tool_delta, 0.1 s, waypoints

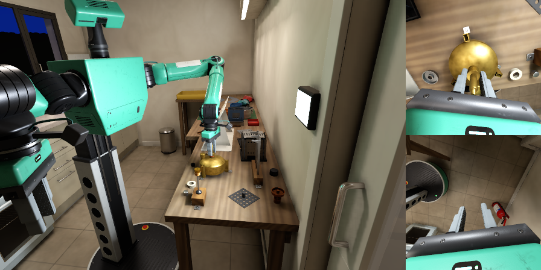R -283 242 277, 0 100 -1, 28 0 -96, 34. L 23 456 940, 0 100 -1, -51 0 -86, 27. Base. Camera 566, -2 36 93, 100 5 0

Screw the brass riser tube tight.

R501500500500500501500 L499500500500500592473 B500500500
